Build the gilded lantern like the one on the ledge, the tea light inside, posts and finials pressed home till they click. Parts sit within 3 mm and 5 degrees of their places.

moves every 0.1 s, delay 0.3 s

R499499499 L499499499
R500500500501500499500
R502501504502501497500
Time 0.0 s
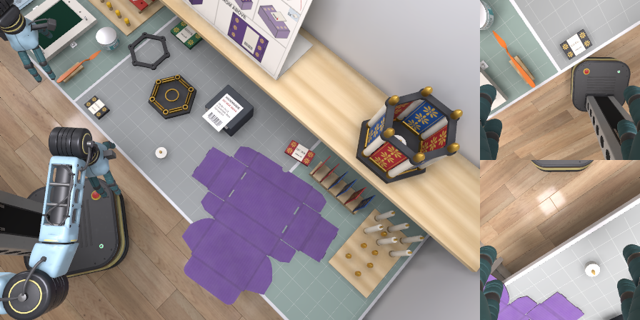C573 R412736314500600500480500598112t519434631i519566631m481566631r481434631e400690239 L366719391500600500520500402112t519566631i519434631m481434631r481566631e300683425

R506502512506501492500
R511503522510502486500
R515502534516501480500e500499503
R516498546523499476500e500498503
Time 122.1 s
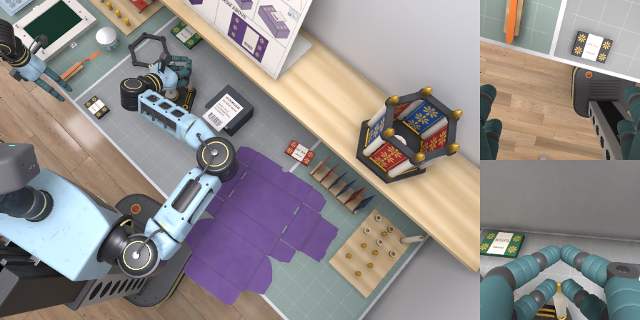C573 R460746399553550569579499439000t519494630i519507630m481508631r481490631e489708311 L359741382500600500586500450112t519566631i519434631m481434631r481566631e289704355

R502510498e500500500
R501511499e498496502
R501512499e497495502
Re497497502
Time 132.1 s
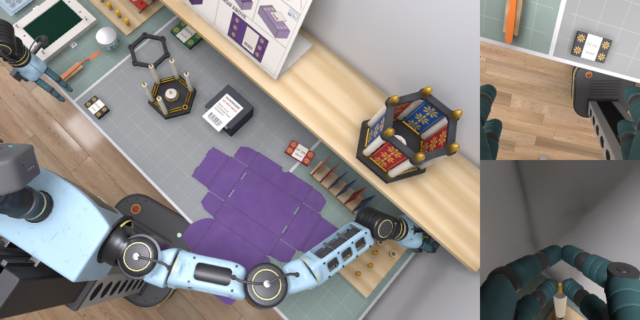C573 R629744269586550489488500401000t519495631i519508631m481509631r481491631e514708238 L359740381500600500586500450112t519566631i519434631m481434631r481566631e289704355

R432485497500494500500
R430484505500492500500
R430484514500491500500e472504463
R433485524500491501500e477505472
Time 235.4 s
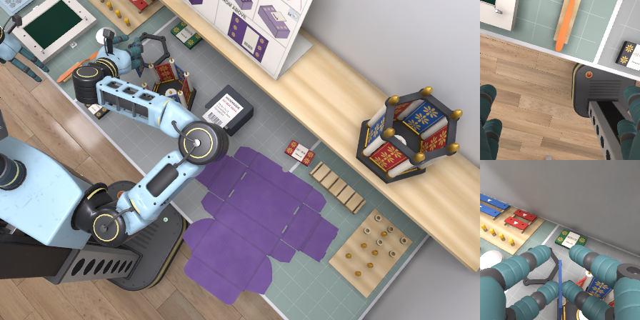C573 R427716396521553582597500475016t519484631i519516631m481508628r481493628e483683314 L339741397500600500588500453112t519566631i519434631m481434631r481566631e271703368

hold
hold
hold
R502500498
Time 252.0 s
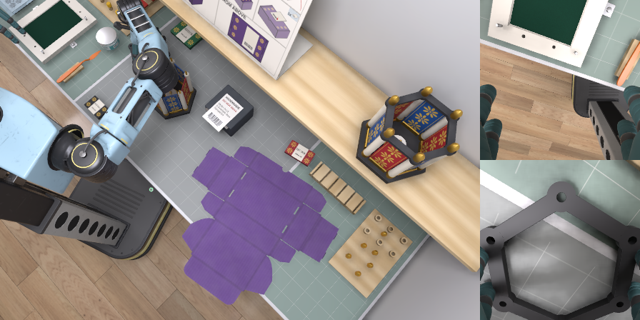C573 R420785439500600500523500597112t519430628i519573626m481573626r481429628e448707371 L316741430500600500590500456112t519566631i519434631m481434631r481566631e249704398

hold
hold
R501499499
hold
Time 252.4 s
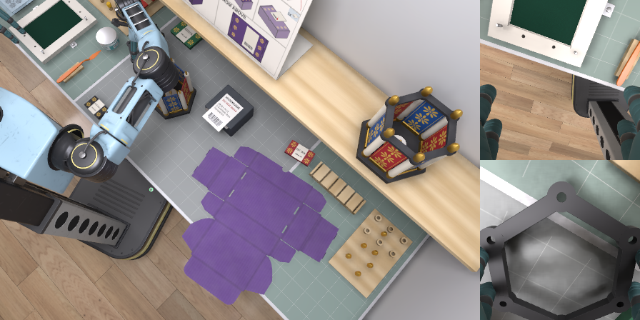C573 R419781439500600500523500597112t519430628i519573626m481573626r481429628e449705371 L316740430500600500590500456112t519566631i519434631m481434631r481566631e249704398

R501495494500501500500
R503489486
R503479476500503500500
R501468466500505500500
R494458462500508500500
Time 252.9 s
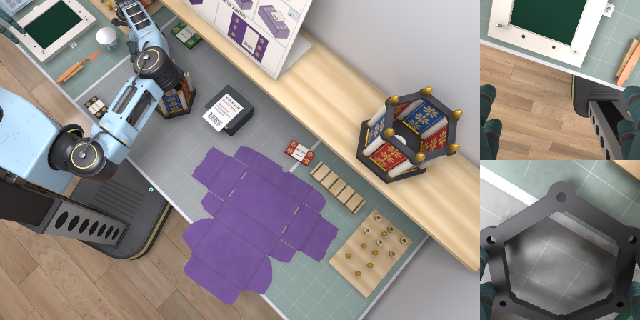C573 R420780438500600500524500597112t519430628i519573626m481573626r481429628e450704370 L316741430500600500590500456112t519566631i519434631m481434631r481566631e249704398

R486451464500509500500
R482445469499510500500
R484440474499511500500
R495440475499512500500e506468482
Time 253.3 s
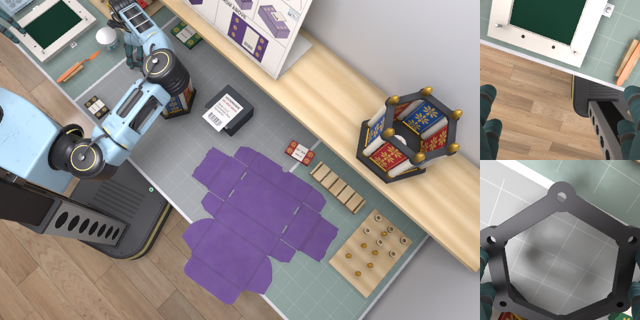C573 R419770428500600501529499596112t519430628i519573626m481573626r481429628e456698365 L316740430500600500590500456112t519566631i519434631m481434631r481566631e249704398

R508443473499513500500
R523452467499514501500
R535463461499515501500
R543477457499515501500
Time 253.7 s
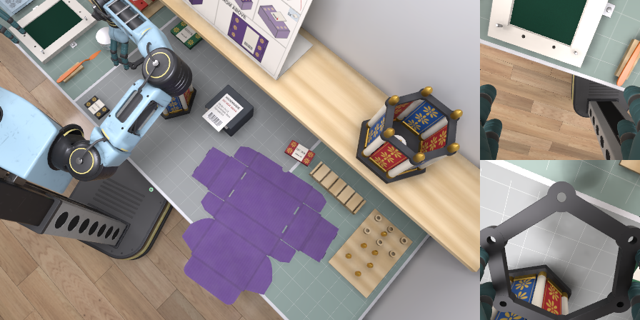C573 R416749419501600501543499590112t519430628i519573626m481573626r481429628e461686357 L316741430500600500590500456112t519566631i519434631m481434631r481566631e249704398

R548490455499515500500
R549501455499515500500
R547510458499515500500e525511449
R539515465499512500500
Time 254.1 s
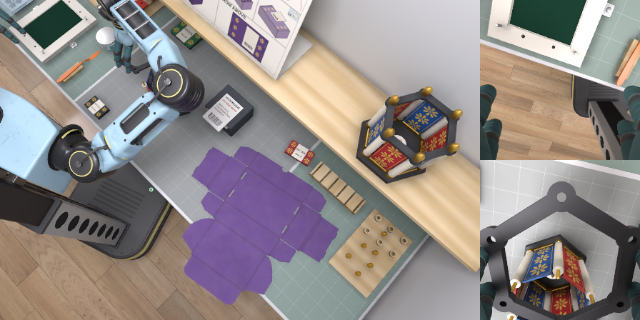C573 R428740406500600501557499582112t519430628i519573626m481573626r481429628e470683342 L316740430500600500590500456112t519566631i519434631m481434631r481566631e249704398

R527518475499509500500
R515516485
hold
R502504497
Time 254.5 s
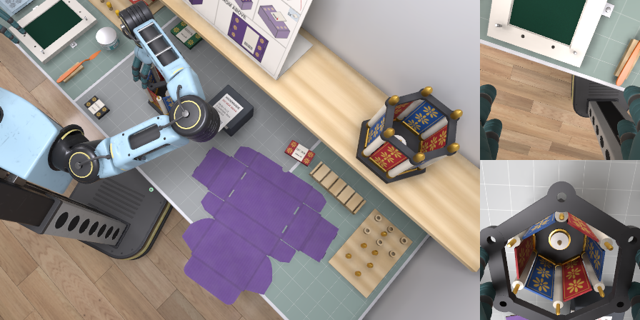C573 R441744394500600501568500573112t519430628i519573626m481573626r481429628e478687327 L316740429500600500590500456112t519566631i519434631m481434631r481566631e249704398

hold
R500500498500500499500
hold
hold
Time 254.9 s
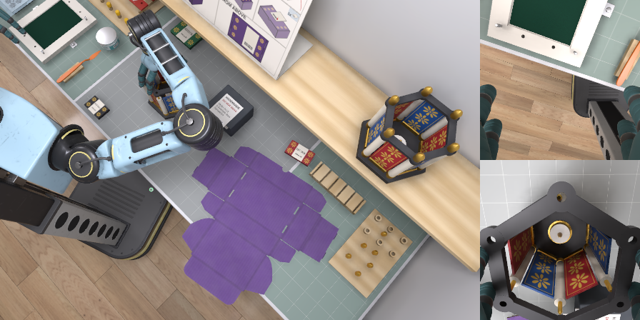C573 R443746393500600500570500572112t519430628i519573626m481573626r481429628e479688325 L316741430500600500590500456112t519566631i519434631m481434631r481566631e249704398

R500503498500500500500
R500505498500500501500
R500507498
R500507498
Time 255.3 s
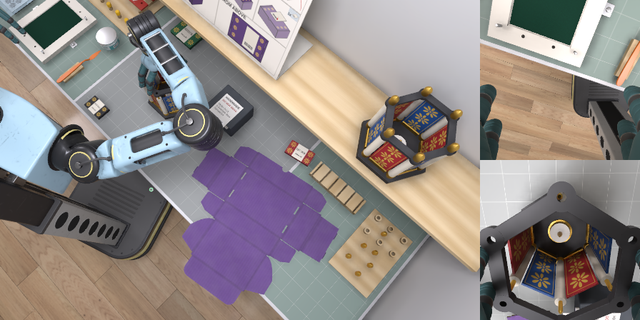C573 R443746393500600500570500572112t519430628i519573626m481573626r481429628e479688325 L316740430500600500590500456112t519566631i519434631m481434631r481566631e249704398

R500507499
R500508499
R500509499
R500509499
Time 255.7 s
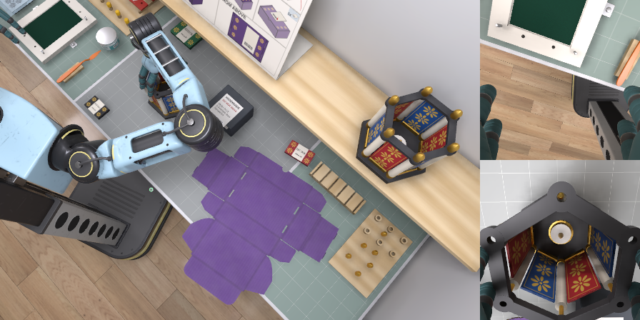C573 R443749392499600500570501572112t519430628i519573626m481573626r481429628e479689325 L316740430500600500590500456112t519566631i519434631m481434631r481566631e249704398

R500509499
R500507499
R500505499
hold
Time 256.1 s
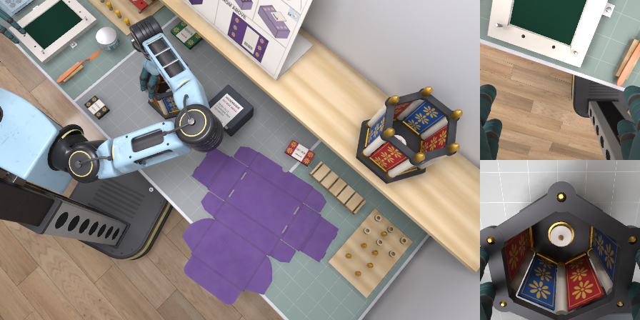C573 R443752392499600500570501572112t519430628i519573626m481573626r481429628e479690325 L316740430500600500590500456112t519566631i519434631m481434631r481566631e249704398

hold
hold
Rt500507503i500492503m500493503r500506502
Rt500499500i500499500m500499500r500501500
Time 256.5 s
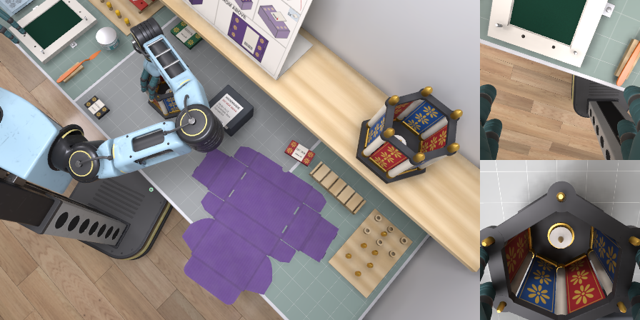C573 R443753392499600500570501572112t519430628i519573626m481573626r481429628e479691325 L316740430500600500590500456112t519566631i519434631m481434631r481566631e249704398

Rt500498499i500502499m500502499r500498499
Rt500496497i500504497m500504497r500496497
Rt500491493i500509495m500509495r500492495
Rt500490493m500509494r500491494
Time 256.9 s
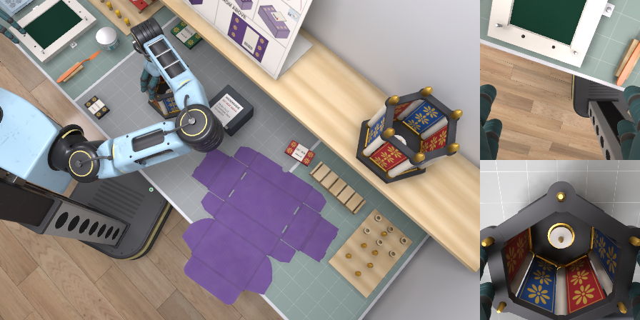C573 R443753393499600500570501572112t519428628i519574626m481574626r481428627e479691325 L316741430500600500590500456112t519566631i519434631m481434631r481566631e249704398

Rt500493495i500504497m500504497r500493496
Rt500497499i500501499m500501499
R500499499
R500498499
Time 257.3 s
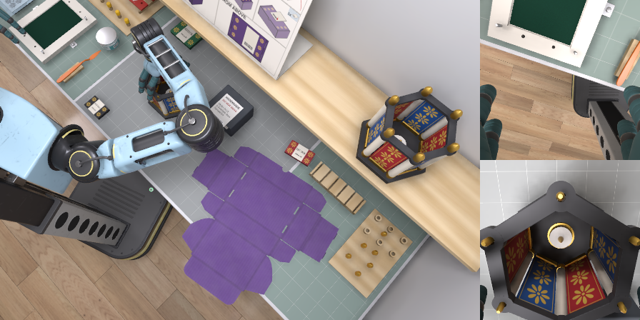C573 R443753392499600500570501572112t519419621i519582621m481582621r481421622e479691325 L316740430500600500590500456112t519566631i519434631m481434631r481566631e249704398

R500495499
R500490499
R500483499
R500474499
R500474498
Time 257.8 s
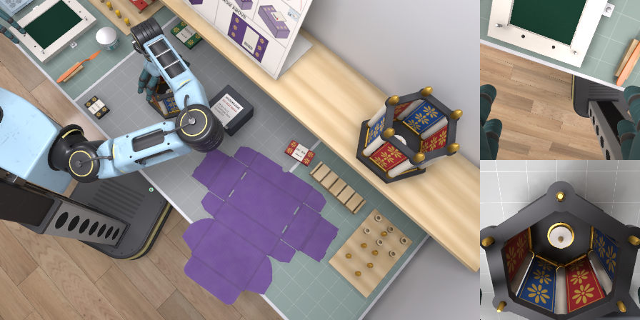C573 R443753392499600500570501572112t519418621i519582621m481581621r481418621e479691325 L316740430500600500590500456112t519566631i519434631m481434631r481566631e249704398

R500481498
hold
R500497499
hold
